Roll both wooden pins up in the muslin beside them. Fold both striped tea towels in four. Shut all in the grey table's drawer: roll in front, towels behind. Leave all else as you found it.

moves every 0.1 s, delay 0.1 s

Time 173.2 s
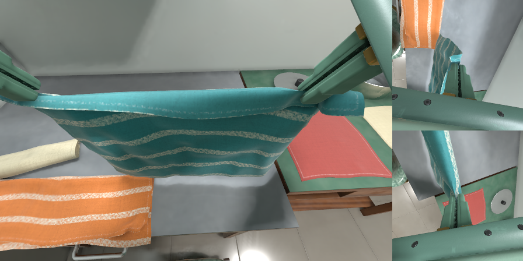C552 R533529287498593537495463593002e606490273 L459525284498593537496463593002e389486253 E497552

B444499501
B441499501
B443500501
B451500501
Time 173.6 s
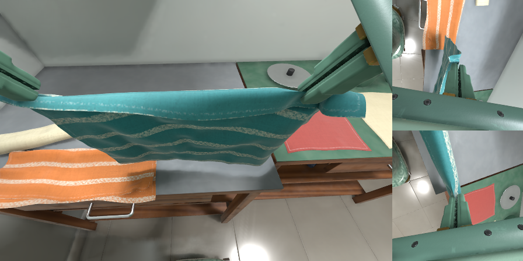C552 R533529287498593538495462593002e606490275 L459525284498592538496462592002e389487254 E497552

B463500501
B479500500
hold
hold
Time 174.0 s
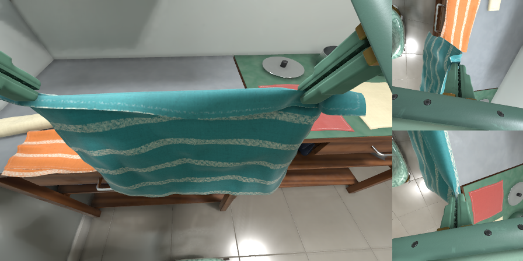C552 R533529287498592538495462592002e606490275 L459525284498592538496462592002e389487255 E497552

hold
hold
hold
hold
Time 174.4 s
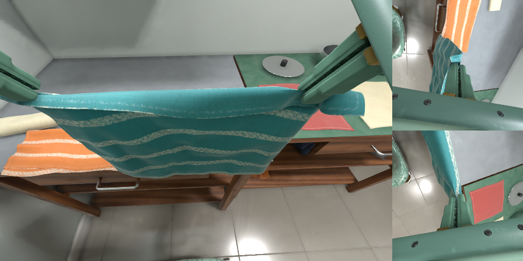C552 R533529287498593538495462593002e606490275 L459525284498592538496462592002e389487254 E497552

hold
hold
R500499499
hold
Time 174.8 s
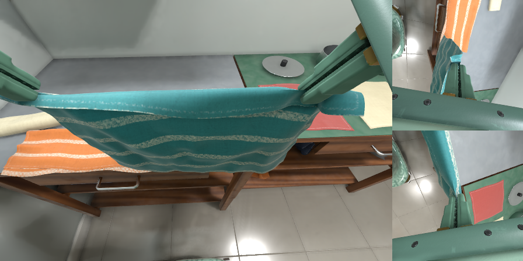C552 R533529287498593538495462593002e606490275 L459525284498592538496462592002e389487254 E497552

hold
hold
hold
hold
